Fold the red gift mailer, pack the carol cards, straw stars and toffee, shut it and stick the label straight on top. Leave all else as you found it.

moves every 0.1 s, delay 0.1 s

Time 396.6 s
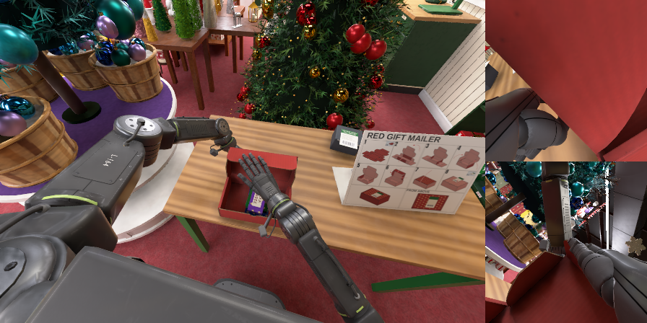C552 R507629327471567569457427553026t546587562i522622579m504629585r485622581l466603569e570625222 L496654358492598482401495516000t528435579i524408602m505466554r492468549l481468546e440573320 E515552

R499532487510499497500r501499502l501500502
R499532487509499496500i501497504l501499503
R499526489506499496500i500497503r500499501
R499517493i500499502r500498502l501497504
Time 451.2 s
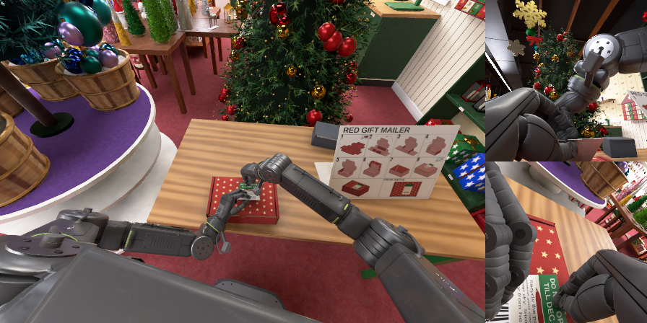C552 R505649340500600500429500570000t511541601i517538604m503540604r490542602l477544592e575603272 L504640319581533548509574433006t509471603i519453603m505451604r492464547l482465543e407605281 E515552

Rt501500499i504501501m499501502 Lt505509501i500493502m500494501r500503504l500501503
Rt501496500i505504502m500502503 Lt506506501i500496501r500501505l500501505
Rm499503503
Ri502505502m499504503 Lt505502501r500499503l501500503
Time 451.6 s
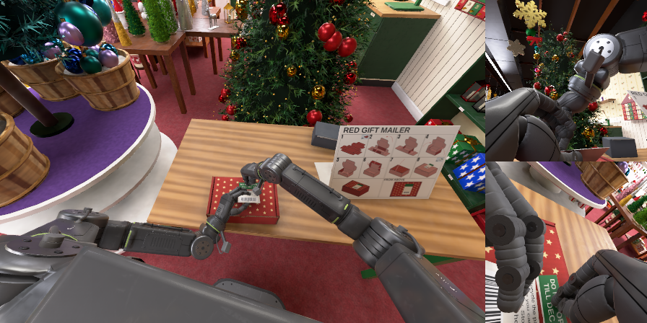C552 R505649340500600500429500570000t511538601i519537604m503539603r490542602l477544592e575603272 L503640319581533548509574433024t511481604i519444605m505444605r492466552l482467547e407605281 E515552

Rt499498500 Lt505500501r500500502
L500499497t504499500
Rt499498500 L500499491t504498500
Ri502505502 L500499483t504497500
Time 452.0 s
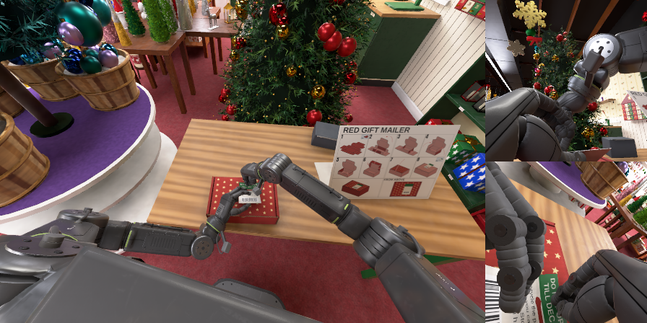C552 R505649340500600500429500570000t511536601i519538604m503539604r490542602l477544592e575603272 L503640319581533548509574433025t513482605i520444605m505444605r492466555l482467550e407605280 E515552

Rm498505503 L500499476t504497500
L499499474t500497500
Rt499498500 L500500474t497498500
L500499473
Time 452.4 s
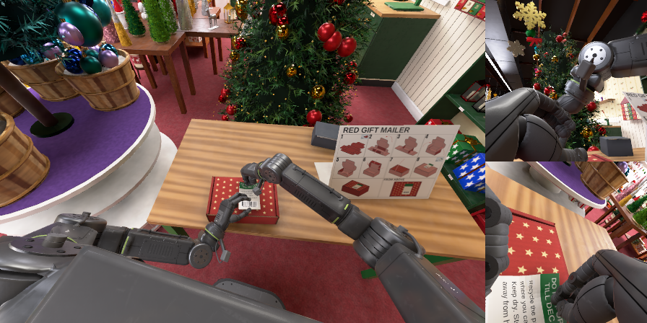C552 R505649340500600500429500570000t511536601i519538604m502539604r490542602l477544592e575603272 L503640313581533548509574433022t516479605i520444605m505444605r492466555l482467550e406606278 E515552

L500494465501502500500e495500492
L497487461501504501500
L486484477503503503500
L474483502504501504500
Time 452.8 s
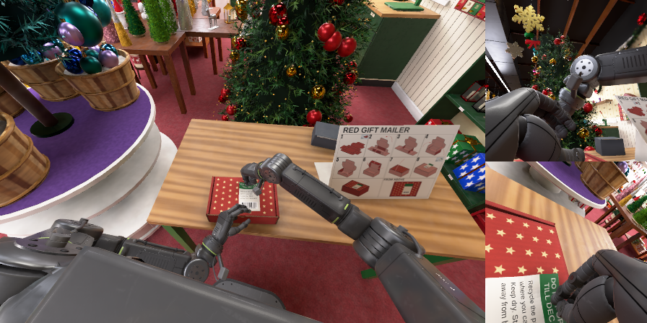C552 R505649341500600500429500570000t511535600i519538604m502539604r490542602l477544592e575603272 L502637300582534546507574433021t513478605i520444605m505444605r492466555l482467550e402605274 E515552

L464483525506498505500
L459481535506497506500
L457480538506496506500
L456478538506495506500
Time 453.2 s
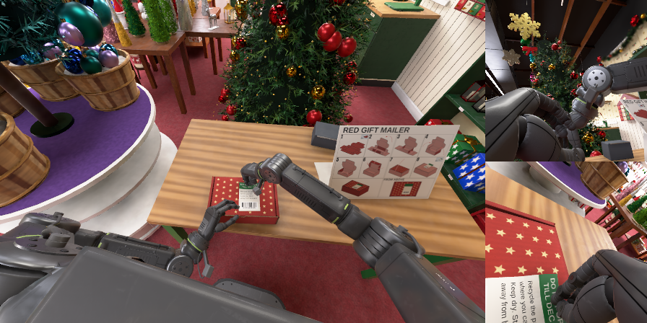C552 R505649341500600500429500570000t511535600i519538604m502539604r490542602l477544592e575603272 L490631308579536549502579438021t513478605i520444605m505444605r492466555l482467550e392593276 E515552

L456476538506494506500
L456475537506494507500
L456473536506494507500
L459473532506495506500
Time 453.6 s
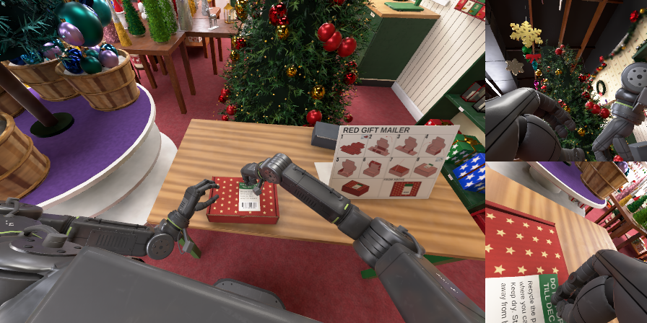C552 R505649341500600500429500570000t511535600i519538604m502539604r490542602l477544592e575603272 L476624320574538556500582443021t513478605i520444605m505444605r492466555l482467550e386582276 E515552

L471480522504496504500
hold
hold
L501499500501499500500
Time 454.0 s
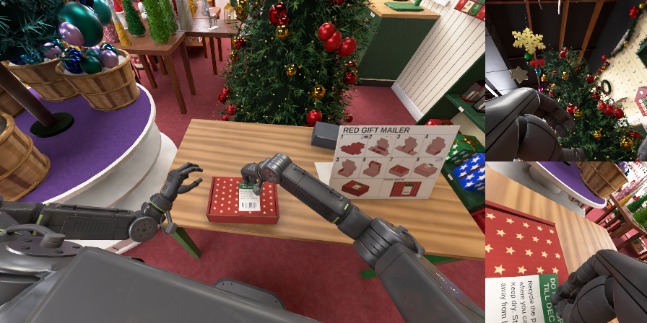C552 R505649341500600500429500570000t511535600i519538604m502539604r490542602l477544592e575603272 L465617329569540561498585447021t513478605i520444605m505444605r492466555l482467550e381571275 E515552

L501500500
hold
R502505499500499500500
R502502499500493500500
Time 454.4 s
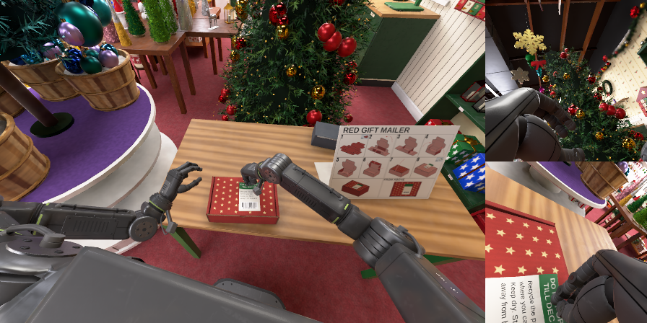C552 R505649341500600500429500570000t511535600i519538604m502539604r490542602l477544592e575603272 L465617329568539562498585448021t513478605i520444605m505444605r492466555l482467550e381572275 E515552

R502498499500487500500m498506503
R503493496500482500500
R505489492500480500500i501503501
R508490482500483500500t501506498i499496499m500501501
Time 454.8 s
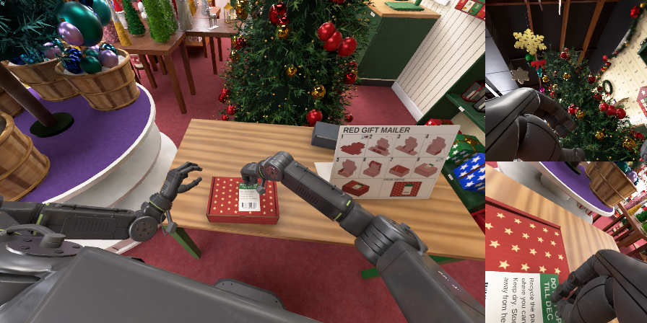C552 R506648339500600500419500558000t510534600i521542606m501543606r489542602l477544592e577600273 L465617328568539562498585448021t513478605i520444605m505444605r492466555l482467550e381571275 E515552

R511493473500487500500t504523489i497486494m501494497
R513499468500492500500t507534478i496480489m502490494
R512503471500495500500t507528481
R509510480t506519488i503488494m501491495
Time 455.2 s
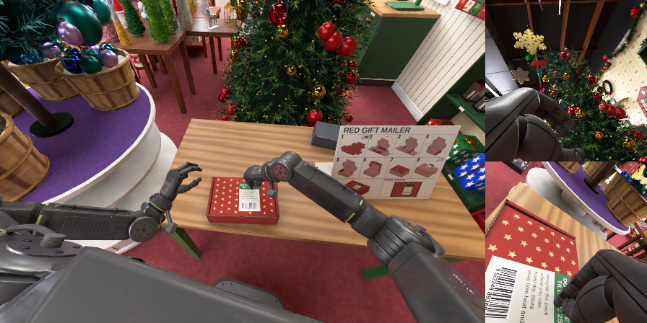C552 R509646331500600501411500546000t509545597i516535603m500545607r489542602l477544592e584600269 L465617328568539562498585448021t513478605i520444605m505444605r492466555l482467550e381571275 E515552

R504513490499500500500t504507496i501495497m501494497
R501503496t502498502i504501500m501497499
R499491499t501491506i505506502m500499500
R490489499t500488507i505507503m500500501
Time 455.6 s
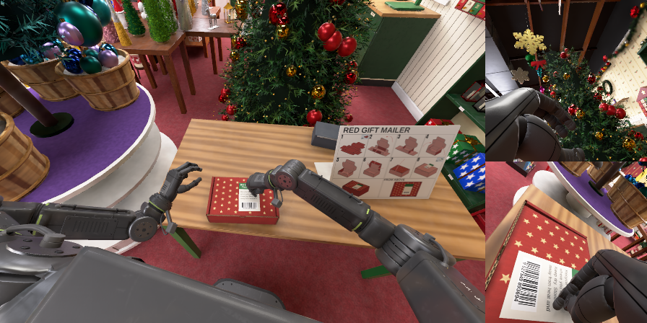C552 R510649328500600500411500545000t509546596i516534602m501543606r489542602l477544592e585601267 L465617328568539562498585448021t513478605i520444605m505444605r492466555l482467550e381571275 E515552

R479492500i502506502
R474499500500501500500
R477504500t500496501
R485509500500502500500t503514493i499492496m501496497
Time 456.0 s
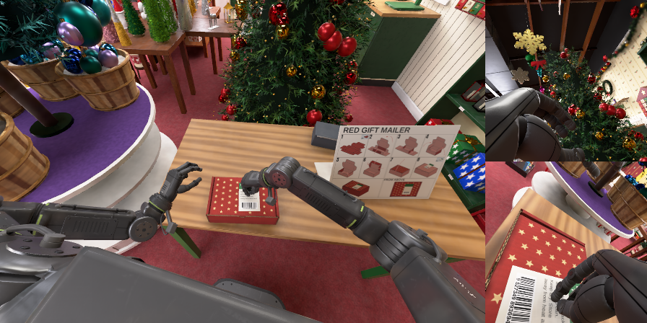C552 R504646328500600500411500546000t509535603i521541604m501544607r490542602l477544592e580602270 L465617328568539562498585448021t513478605i520444605m505444605r492466555l482467550e381571275 E515552

R494511499t506530481i497484491m501491494
R499502499t507534475i496482490m502489493
R501490497t503518488i499490495m501493496
R501487487501499500500t502504499i502494497m499497499
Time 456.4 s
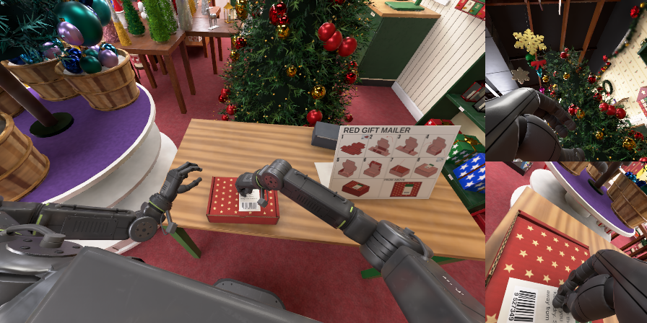C552 R501649328500600499412501547000t511553594i517534601m503540604r490542602l477544592e578603270 L465617328568539562498585448021t513478605i520444605m505444605r492466555l482467550e381571275 E515552

R501492475501498500500t500495505i503499499m498498500
R501499470500497500500t501489508i505503500m499501501
R501504473500497501500t499482511i505507502m499503502
R501510483i503507502
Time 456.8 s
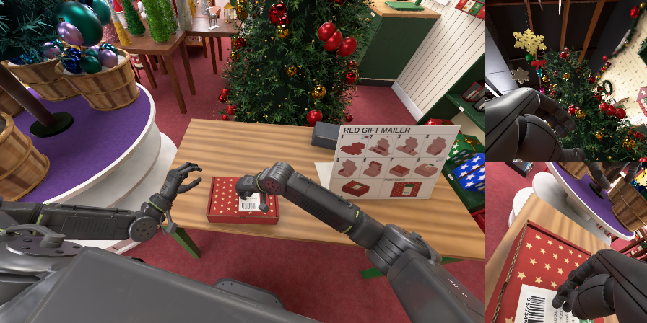C552 R501646321500600500411500545000t511550598i519535601m501541605r490542602l477544592e582604267 L465617328568539562498585448021t513478605i520444605m505444605r492466555l482467550e381572275 E515552

R500512491m500502501
R500503497500500500500t498490502i500504501m500503500e501499501
R503491498m500502500
R513488498500502500500t499497501i499501501
